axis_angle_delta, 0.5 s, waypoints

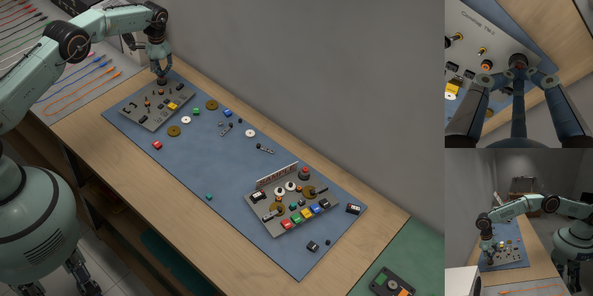R 72 -694 927, 0 -1 -100, 23 -97 1, 0, tips 0 -8 147, 6 3 147, -6 3 147. Base. Camera -1004 109 2085, 43 -47 -77, -72 -70 2

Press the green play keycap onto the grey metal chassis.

position: -0.1 0.0 0.4; rotation: 0.97 0.21 -0.08 0.4; thumb: 0.0 0.8 -0.4; index: -1.1 -0.6 -0.6; middle: 1.1 -0.6 -0.6
base: 0.0 0.0 0.0
